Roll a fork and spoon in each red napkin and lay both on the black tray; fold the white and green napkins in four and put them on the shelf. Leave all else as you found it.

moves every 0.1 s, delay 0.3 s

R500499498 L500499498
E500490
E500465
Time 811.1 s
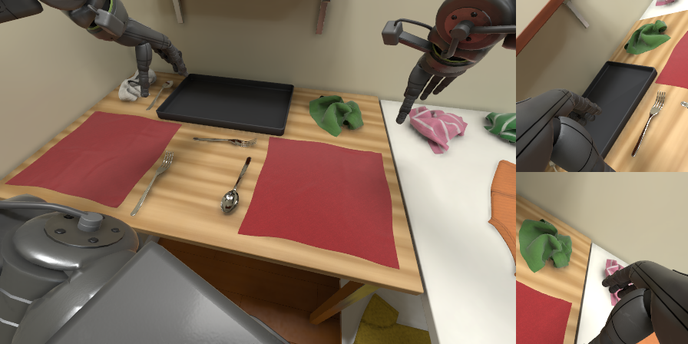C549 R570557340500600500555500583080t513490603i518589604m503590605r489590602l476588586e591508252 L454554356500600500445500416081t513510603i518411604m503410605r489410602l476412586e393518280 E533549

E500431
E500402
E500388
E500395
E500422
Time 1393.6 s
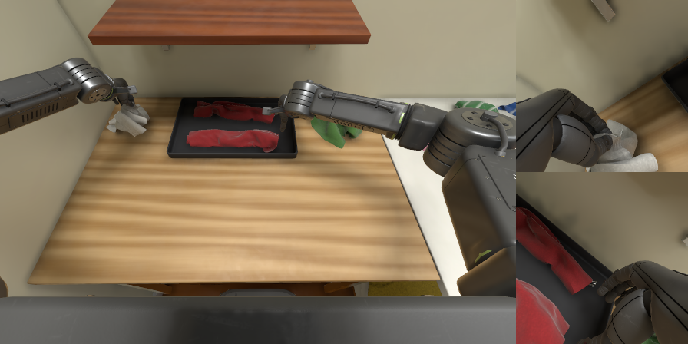C557 R520622377492599510500490600054t512506605i518573605m503572605r489573602l476575592e584567305 L405612382496599512524513404000t514460601i517452605m504453604r490456602l477455592e388552284 E500557

B456500501
B447500501
B439500501
B435500501
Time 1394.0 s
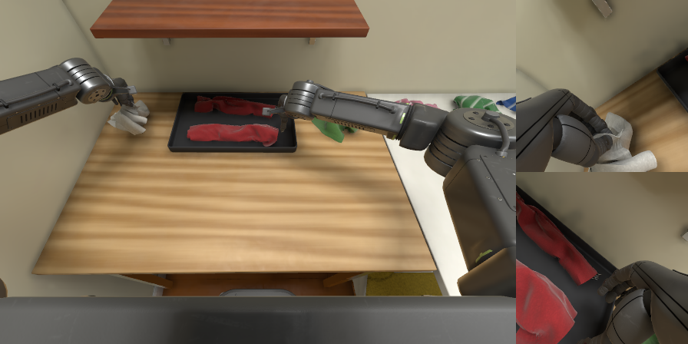C557 R520623376492599509500491600054t512506605i518573605m503572605r489573602l476575592e585567305 L405613381496599512524513404000t514460601i517452605m504453604r490456602l477455592e388551284 E500557

B433500501
B434500501
B438500501
B444500501
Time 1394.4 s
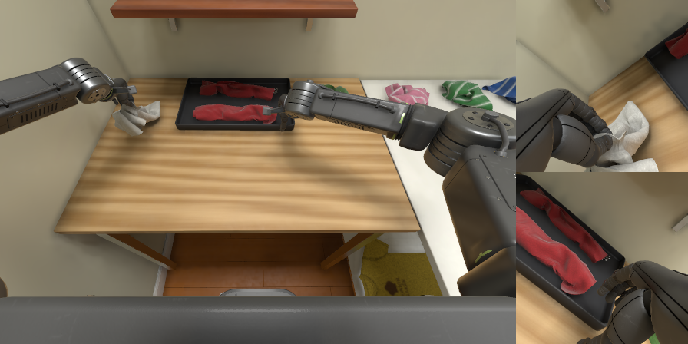C557 R520622377492599510500490600054t512506605i518573605m503572605r489573602l476575592e584567305 L405612382496599513524513404000t514460601i517452605m504453604r490456602l477455592e388552284 E500557

B452500500
B463500500
B476500500
B488500500
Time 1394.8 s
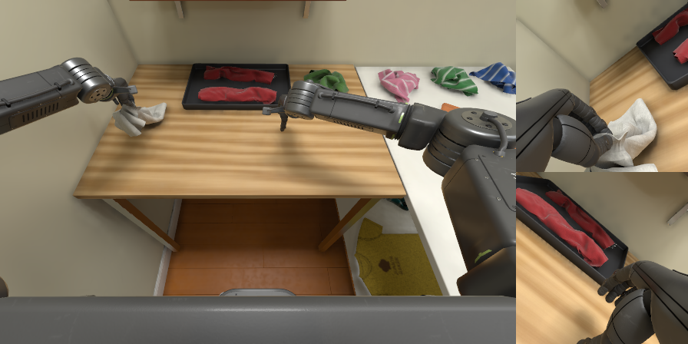C557 R520622378492599510500490600054t512506605i518573605m503572605r489573602l476575592e584567306 L405612383496599513524513404000t514460601i517452605m504453604r490456602l477455592e389552286 E500557

hold
hold
hold
hold
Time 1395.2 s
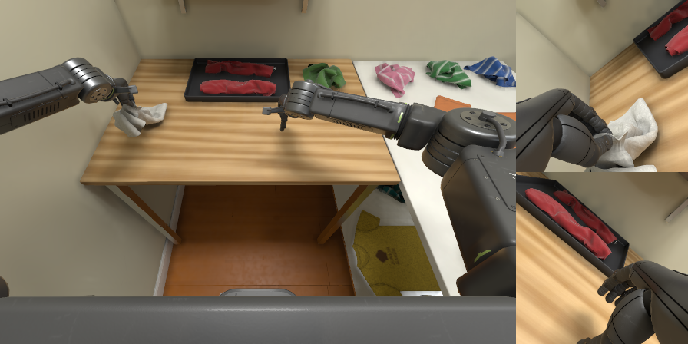C557 R520622378492599510500490600054t512506605i518573605m503572605r489573602l476575592e584567306 L405612383496599513524513404000t514460601i517452605m504453604r490456602l477455592e389552286 E500557

hold
hold
hold
hold
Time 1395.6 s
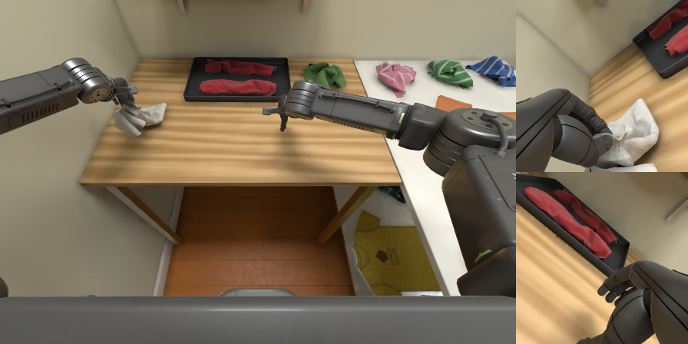C557 R520622377492599510500490600054t512506605i518573605m503572605r489573602l476575592e584567305 L405612382496599512524513404000t514460601i517452605m504453604r490456602l477455592e388552284 E500557

hold
hold
L501498498
hold
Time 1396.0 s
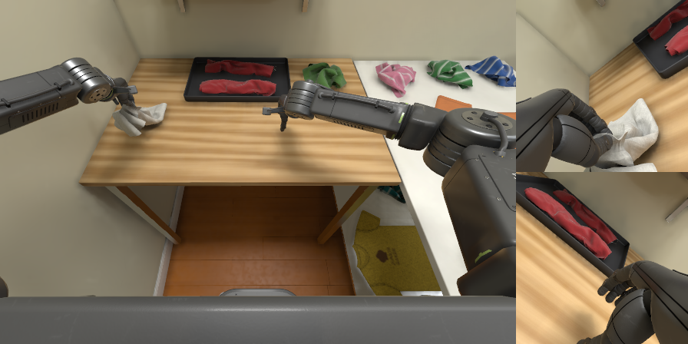C557 R520622377492599510500490600054t512506605i518573605m503572605r489573602l476575592e584567305 L405612382496599512524513404000t514460601i517452605m504453604r490456602l477455592e389552284 E500557

R501498499i500501500m500501500 L502496499
R501496499502498500500 L507489499502501500500
R501493499504496500500t500499500m500501500r500501500l500501500 L512480500503502500500
R501490498506494500500 L518471500505503500500
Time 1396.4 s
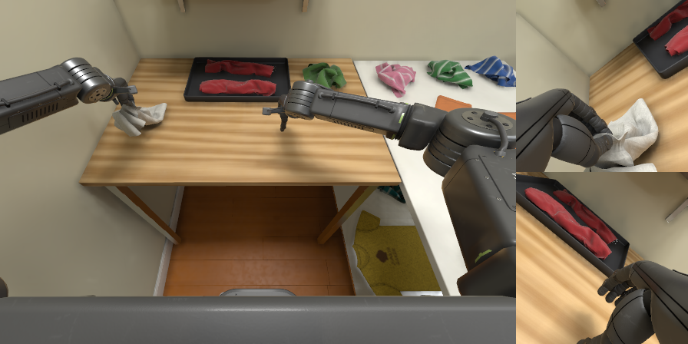C557 R520622377492599510500490600054t512506605i518573605m503572605r489573602l476575592e584567305 L405612382496599513524513404000t514460601i517452605m504453604r490456602l477455592e388552285 E500557

R501487498508493500500i500501500m500501500 L522464500506503499500
R500486498509492500500 L526460500506504499500
R500485499509491500500t500499500i500501500m500502500r500501500l500502499 L527457500506505499500m500506497
R500485499510490500500i500501500m500501500 L529455501507505499500e502487502
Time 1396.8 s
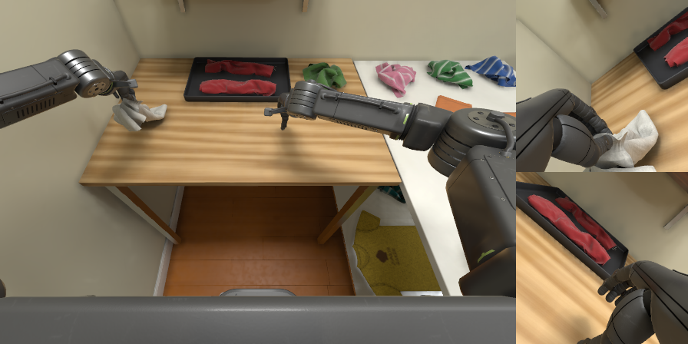C557 R520620377492599514495486599056t512505605i518573605m503573605r489574602l476575592e586567304 L409605383497599516522517404000t514460601i517452605m504453604r490456602l477455592e388550284 E500557

R500485498510490501500t500498500i500501500m500501500r500502500 L529454500508505499500e502486502
R500486498509490501500i500501500 L529455500508505499500e503487503
R500486497509491502500i500502500m500501500l500504499 L529456499507504499500r500501500e505487505
R500487497509491502500 L529458498507504500500
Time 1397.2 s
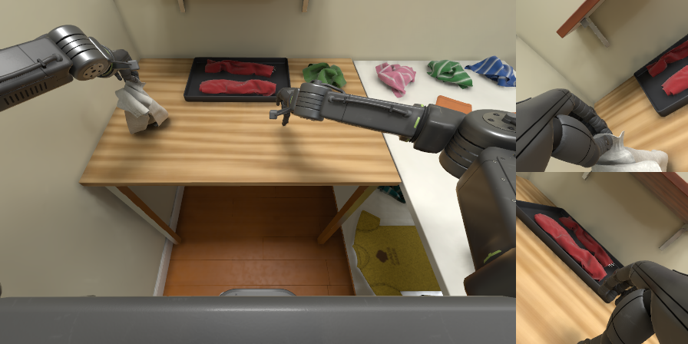C557 R519614377490596526483473595058t512504605i518575605m503575605r489575602l477574592e591566302 L420589384499597526516525405000t514460601i517452605m504453604r490456602l477455592e387546283 E500557

R498487496509491502500t500498500m500502500r500501500 L530458498507504500500
R497488495508490502500 L531457497508505500500
R496487493508489502500t500498500i500502500m500502500r500502500l500502499 L533456497508505500500
R495488492509489502500 L535456496508505500500
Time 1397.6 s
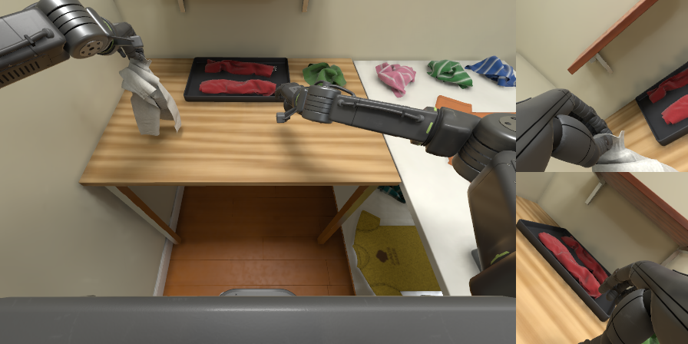C557 R519610377485593533474464590060t512503605i518576605m503576605r489576602l477577591e594565300 L428575384501594533512532406000t514460601i517452605m504453604r490457602l477455592e388542284 E500557

R494487491509489502500t500498500m500502500r500502500l500503499 L535455496509504499500e511484509
R493488490509489503500l499503499 L535456496509504499500
R494488490508490503500i500501500m500502500r500502500l499504499 L534456496509504499500
R494489490508490503500 L533459496508504500500
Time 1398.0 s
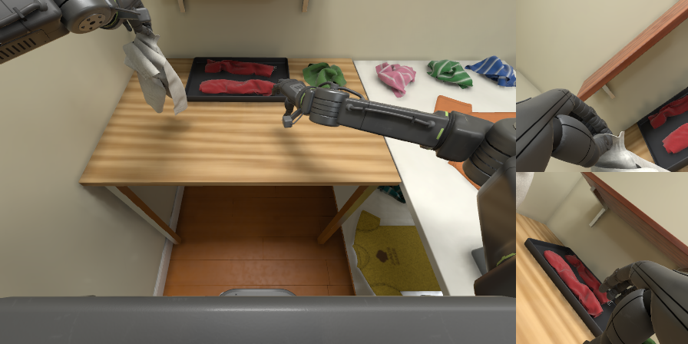C557 R516605375478588541463453580065t512501605i518578605m503578605r489578602l478577591e598566297 L441558383503590543507542410000t514460601i517452605m504453604r490457602l477455592e391537286 E500557

R494490491507491503500t500499500i500502500l500502499 L531462497507504500500
R494491491506491503500 L528466497507504500500m500506497
R494492492505493503500t500499500m500501500r500501500 L524470497506503499500
R495493493505494503500 L520475497505503499500
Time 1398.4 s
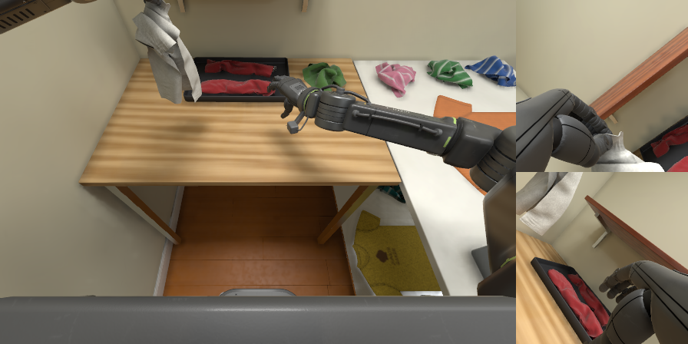C557 R514601372470583546455445570067t512499605i518579605m503580605r489580602l477579590e601567295 L453544383506586551503551414000t514460601i517452605m504453604r490457602l477455592e395532290 E500557

R496495494504495502500 L515480497504502499500e508491504
L509488498
hold
R500499499
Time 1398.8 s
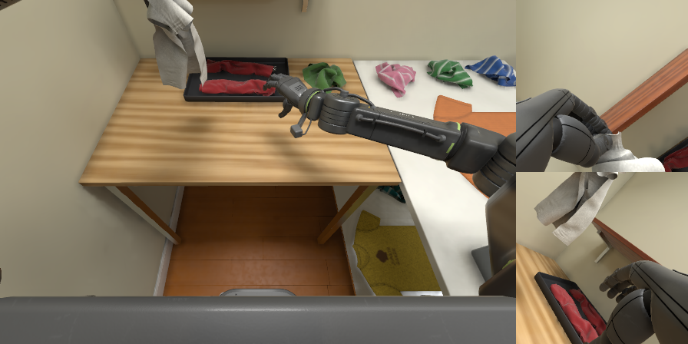C557 R512599370464580548452440564069t512498605i518580605m503580605r489581602l477580590e601569294 L460535382508583556500556417000t514460601i516452605m503453604r490457602l477455592e398529291 E500557

hold
hold
hold
hold
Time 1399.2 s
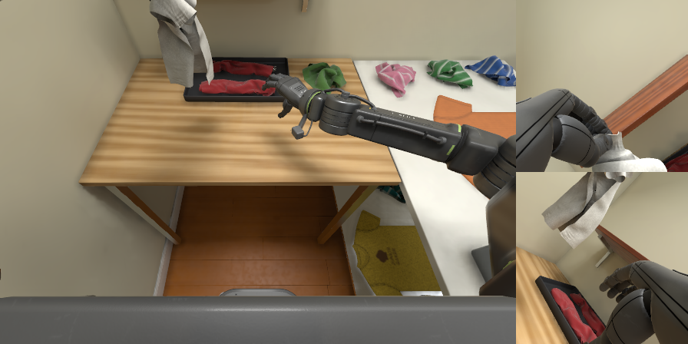C557 R512598370463579549451439562069t512498605i518580605m503580605r489581602l477580590e602569293 L461533382509582557500557418000t514460601i516452605m503453604r490457602l477455592e399527292 E500557

hold
L499500498
hold
hold
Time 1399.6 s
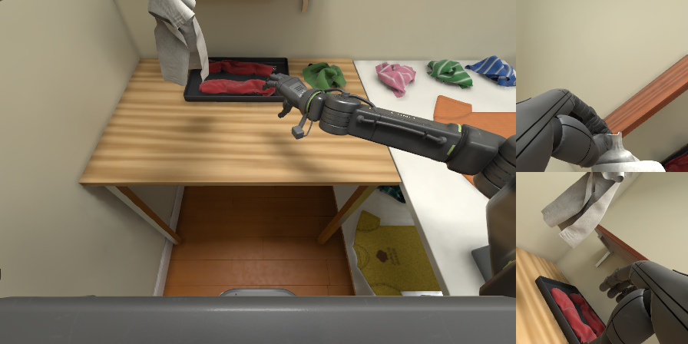C557 R512598370463579549451439562069t512498605i518580605m503580605r489581602l477580590e602569293 L461533382509582557500557418000t514460601i516452605m503453604r490457602l477455592e399527292 E500557

L500499499
hold
hold
hold
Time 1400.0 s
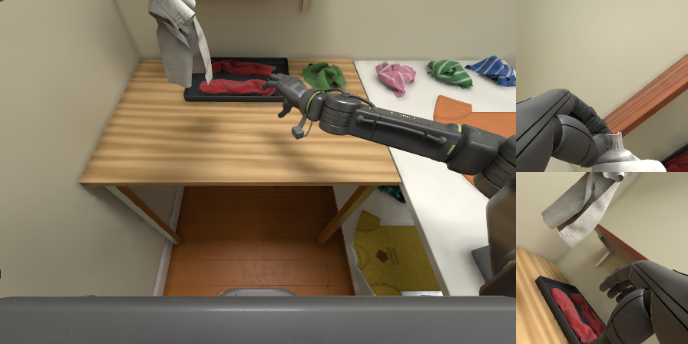C557 R512598370463579549451439562069t512498605i518580605m503580605r489581602l477580590e602569293 L461533382509582557500557418000t514460601i516452605m503453604r490457602l477455592e399527292 E500557

E504492
E513472
E522453
E524447
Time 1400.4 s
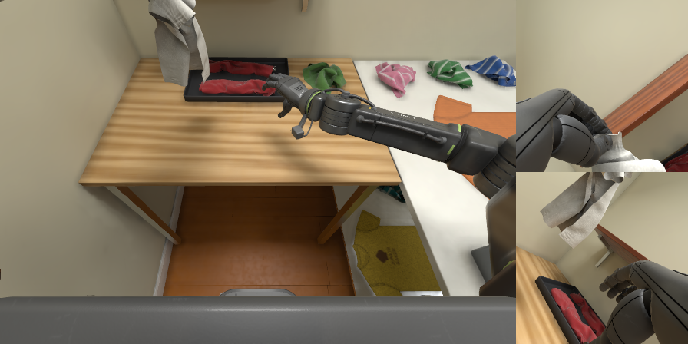C557 R512599370463579549451439562069t512498605i518580605m503580605r489581602l477580590e602569293 L462533382509582557500557418000t514460601i516452605m503453604r490457602l477455592e399528292 E500557

E517461
hold
hold
hold
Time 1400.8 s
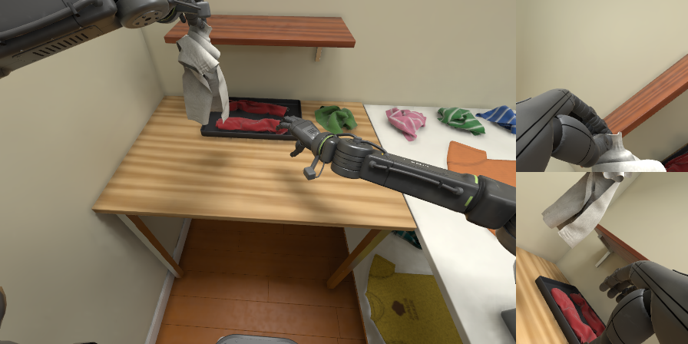C546 R523602366467579552457439566069t512498605i518580605m503580605r489581602l477580590e607573281 L474537383514582556493557418000t514460601i516452605m503453604r490457602l477455592e405531298 E505546

hold
hold
hold
hold
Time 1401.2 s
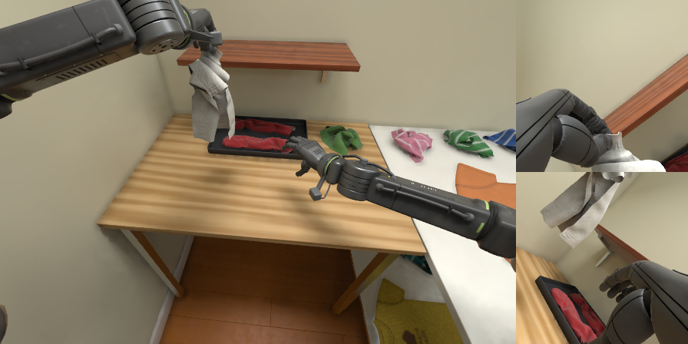C545 R525603365468579552458439567069t512498605i518580605m503580605r489581602l477580590e607573280 L476538383514582556492557418000t514460601i516452605m503453604r490457602l477455592e405532298 E506545

hold
hold
hold
hold
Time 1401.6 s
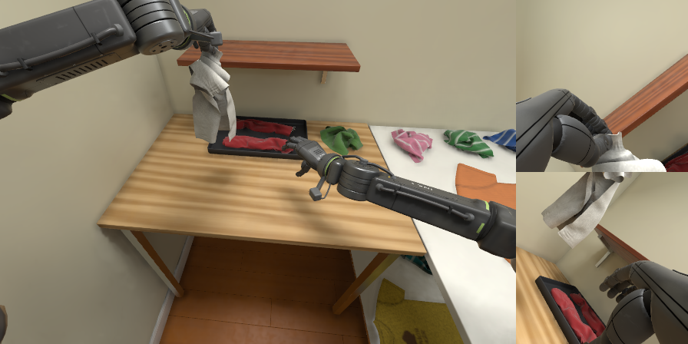C545 R525603365468579552458439567069t512498605i518580605m503580605r489581602l477580590e607573280 L476538383514582556492557418000t514460601i516452605m503453604r490457602l477455592e405532298 E506545

hold
hold
hold
hold
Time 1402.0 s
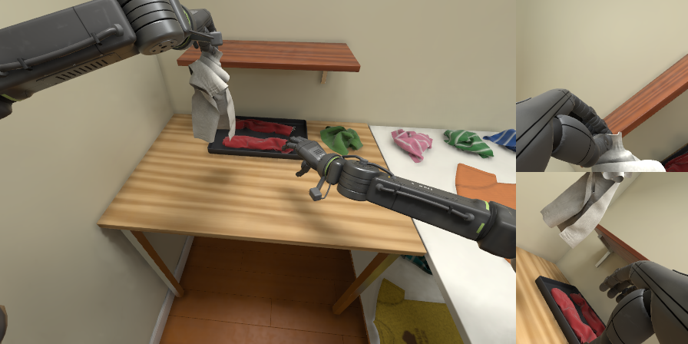C545 R525603365468579552458439567069t512498605i518580605m503580605r489581602l477580590e607573280 L476538383514582556492557418000t514460601i516452605m503453604r490457602l477455592e405532298 E506545

hold
hold
hold
R500499499500500501500
R499499500498501502500 L501500499
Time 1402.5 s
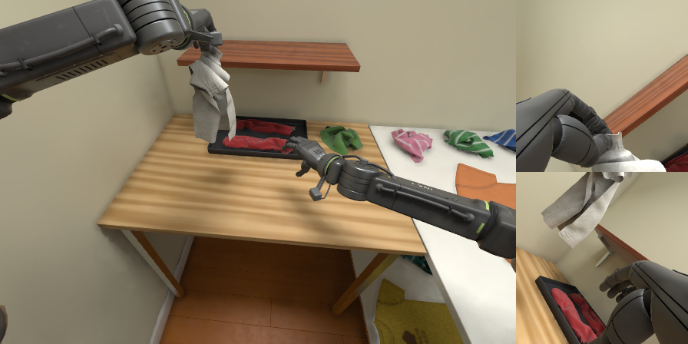C545 R525603365467579552458439567069t512498605i518580605m503580605r489581602l477580590e607573280 L476538383514582556492557418000t514460601i516452605m503453604r490457602l477455592e405532298 E506545

R499499501496502503500 L502501500
R498499502494503503500 L504502502500499500500
R497500502492504504500i500499500r500499500l500501500e495491508 L505503503
R496500503491504505500t500501500m500499500 L506503503499498500500
R496500503491505506500t500502500 L506504503
R496500503490505508500t501506501i499496501m500498500 L507504503499498500500
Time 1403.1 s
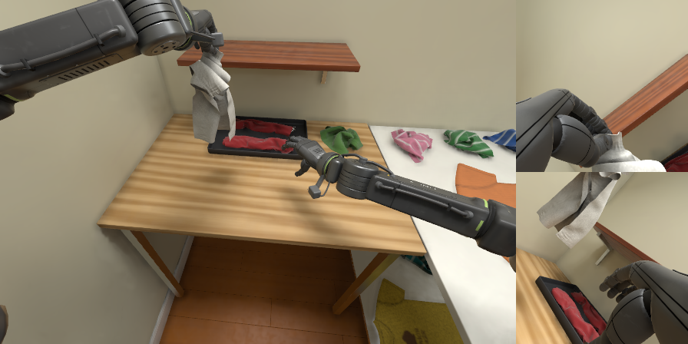C545 R524603366466580549461441571069t512498605i518580605m503580605r489581602l477580590e606572281 L477538383514582556492557418000t514460601i516452605m503453604r490457602l477455592e407532299 E506545

R496500504490506509500t500501500i500499500r500499500l500499500 L507504504
R496500504489507510500t500506500i500496500m500498500 L508505504499498501500
R496501505489508511500t500499499i500500499r500498500l499500500 L508505505499498501500
R496501505489508512500t500506500i500496500m500497500l500500501 L508505505499498500500
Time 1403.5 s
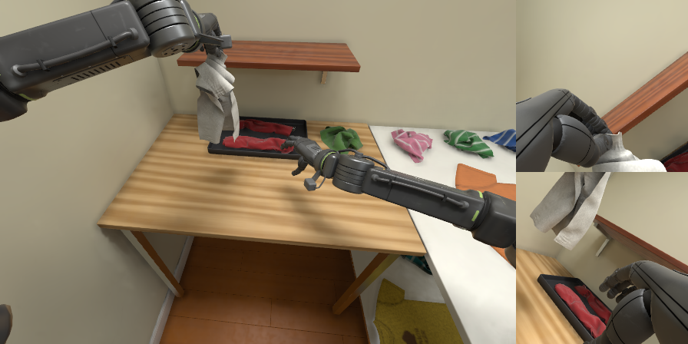C545 R523603367462583541470447579064t513501605i518578606m503579605r489580602l477580590e605570284 L479540385513583555494556417000t514460601i516452605m503453604r490457602l477455592e409532301 E506545

R496501505490509513500t500498500i500501500m500499500r500498500l500497501 L508505505499498500500
R495501505490510515500l500498501 L509506505499498500500
R495501504490510516500t500498500i500501500m500499500 L509506506498497500500
R496502504491511517500r500499500e492514501 L510506506
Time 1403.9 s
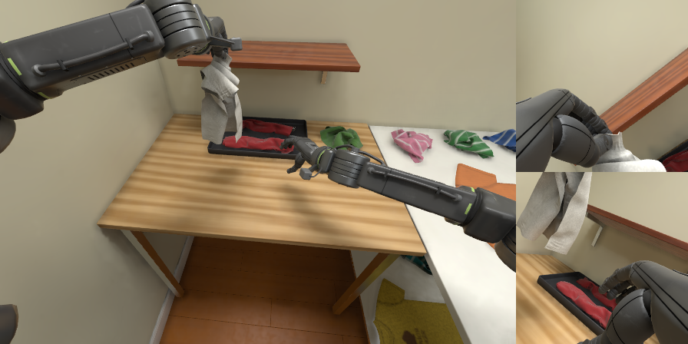C545 R521604369454582534485455588058t513505605i518575605m503577605r489578602l477580590e602572285 L482542387511583554496555416000t514460601i516452605m503453604r490457602l477455592e413532303 E506545

R496503504492511517500i500499500r500498500l500501500 L509506506498497500500
R495502504493512518500t500506500i500496500m500498500 L510506506
R495502504494512519500t500501500i500499500m500499500l500499500 L509506506499498500500
R495502504495513519500t500505500i500497500m500498500 L509506505499498500500
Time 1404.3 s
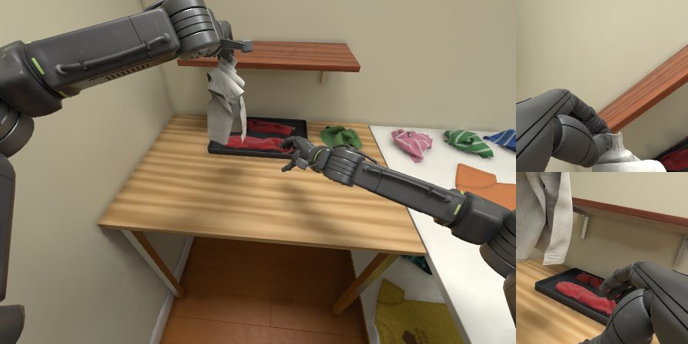C545 R519604371443576531504465594060t513503605i518576605m503576605r489577602l477578591e600577285 L485544390510585552498553415000t514460601i516452605m503453604r490457602l477455592e417532306 E506545

R495503504496513519500t500499500i500499500m501500500r500499500l500499501 L509506505499497500500
R495503504497513519500i499500500m500499500l500498501 L509505505499497500500
R495503503499513519500t500499500i500499500r500498500l500498501 L509505505499498500500
R494502503500514518500i500501500 L508505505499498500500
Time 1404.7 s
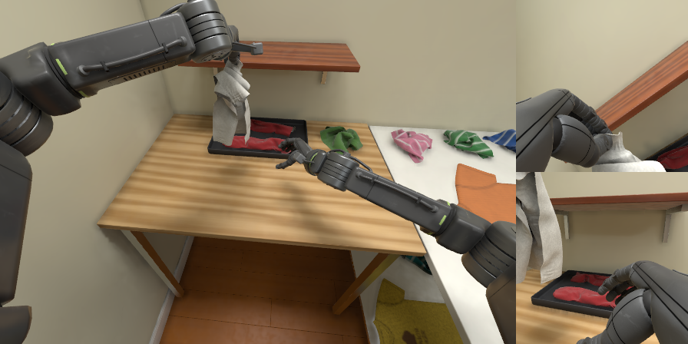C545 R517605373432564535524476594054t513506605i518573605m503574605r489575602l477577591e596586284 L488547392508586551500551414000t514460601i516452605m503453604r490457602l477455592e422533308 E506545

R495502502500514517500i500499500m500499500e478531491 L508505505499498500500
R494502502501513517500t500505500i500497500m500498500e477528491 L507505505499498500500
R495503502502513516500t500501500i500499500r500499500l500499500e476527491 L507504504499498500500
R495503502502512515500t500504500i500497500m500498500e474527490 L507504504
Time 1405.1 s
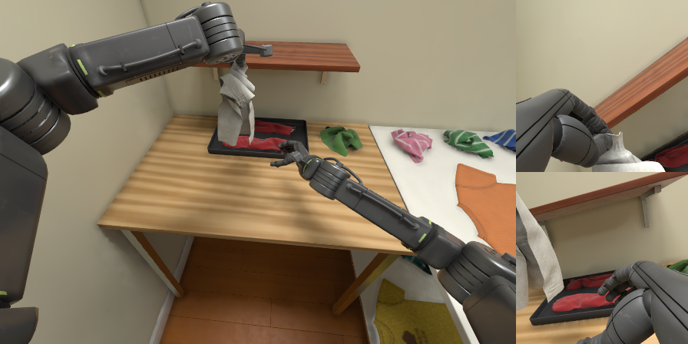C545 R515606374426551543541484590055t513506605i517573605m503574605r489574602l477575592e591595281 L491549394507586550502550413000t514460601i516452605m503453604r490457602l477455592e425533309 E506545

R496502501502511513500t500499500i500501500m500499500e474525490 L506503503499499500500
R496502501503510512500e474522490 L506503503499499500500
R497501501503510510500i500501500r500499500 L505502502
R497501500503508509500 L504502502500499500500
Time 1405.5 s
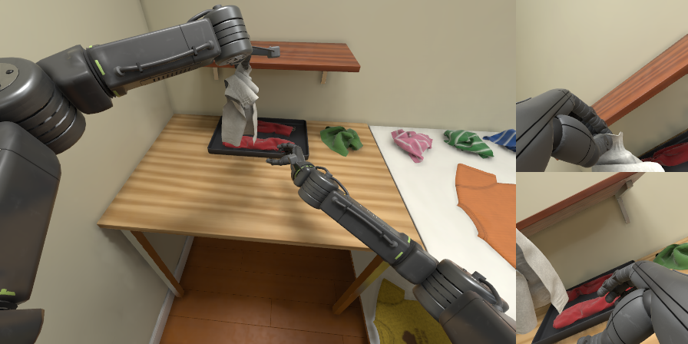C545 R514606376425534557558494581050t513509605i517571605m503572605r489573602l477574592e581606277 L494551396506587549505549413000t514460601i516452605m503453604r490457602l477455592e430534311 E506545

R497501500502507507500 L503502501500499500500
L502501500
R499499499501502502500
R500499499
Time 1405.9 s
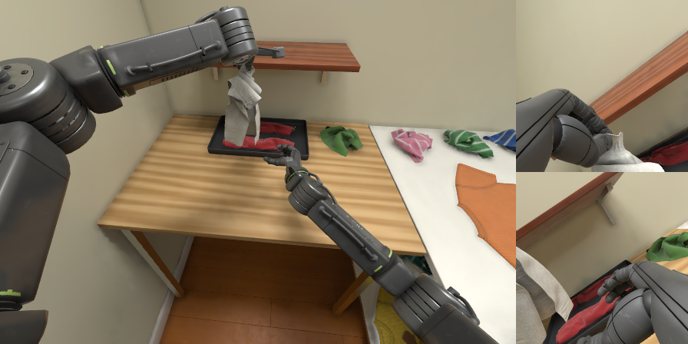C545 R513606377428523565567499574051t513507605i517572605m503572605r489572602l477574592e574612274 L495552398505588548505548412000t514460601i516452605m503453604r490457602l477455592e433534311 E506545

hold
hold
hold
hold
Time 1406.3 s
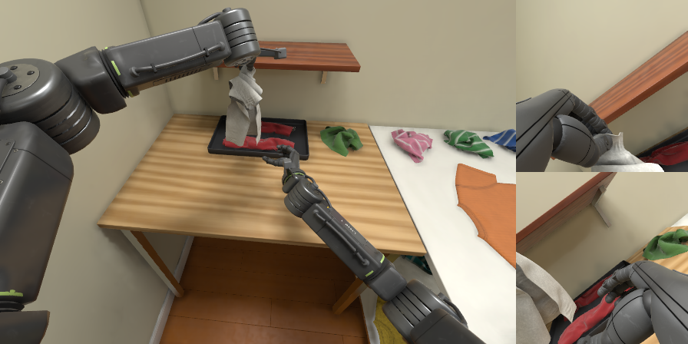C545 R512606377429521567569500572051t513507605i517572605m503572605r489572602l477574592e573613273 L496552398505588548506548412000t514460601i516452605m503453604r490457602l477455592e433534312 E506545

hold
hold
hold
R495500504500502500500
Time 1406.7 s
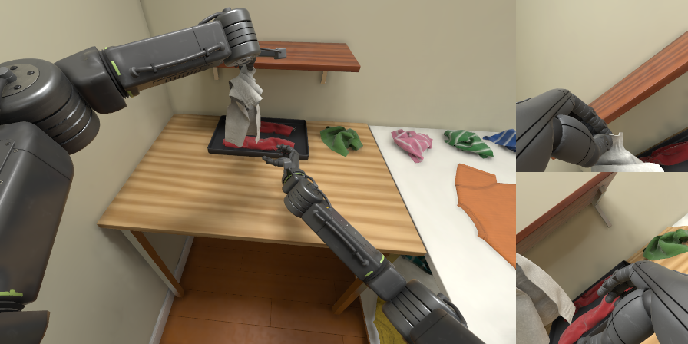C545 R512606377429521567569500572051t513507605i517572605m503572605r489572602l477574592e573613273 L496552398505588548506548412000t514460601i516452605m503453604r490457602l477455592e433534312 E506545

R489500510501503500500
R483501516501505501500
R480501520501505501500
R480501521501506501500e467492516
R483500521501505500500e470490516
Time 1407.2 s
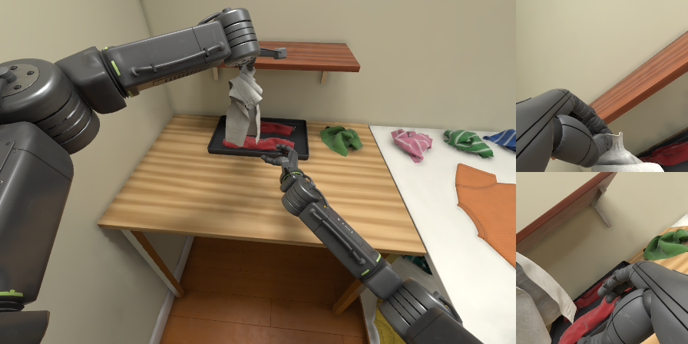C545 R511607379430520569570500571051t513507605i517572605m503572605r489572602l477574592e570613274 L496552398505588548506548412000t514460601i516452605m503453604r490457602l477455592e433534312 E506545

R488501519500505500500e474489514
R492500517500504500500t500499500l500499500e478489512
R494500516500503501500t500504500i500497500m500498500e482489512
R495499515501502501500t500501500i500499500m500499500r500499500e487486514
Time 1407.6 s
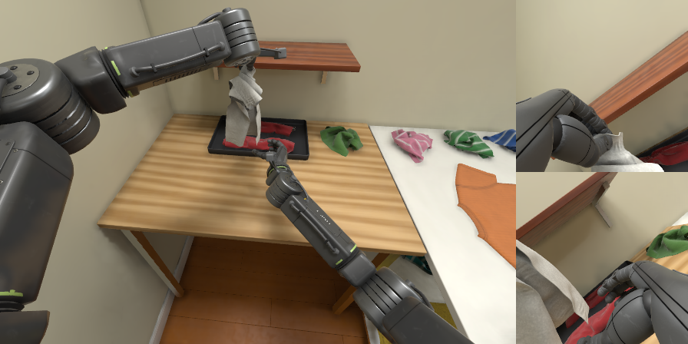C545 R504607387434519573574500567051t513507605i517572605m503572605r489572602l477574592e559611279 L496552398505588548506548412000t514460601i516452605m503453604r490457602l477455592e433534312 E506545

R496499515501502501500t500506500i500496500m500498500e490485514
R498499513501503500500t500499500i500501500m500501500e492484514
R499499511m500501500e493486512
R499499508m500501500e494488510
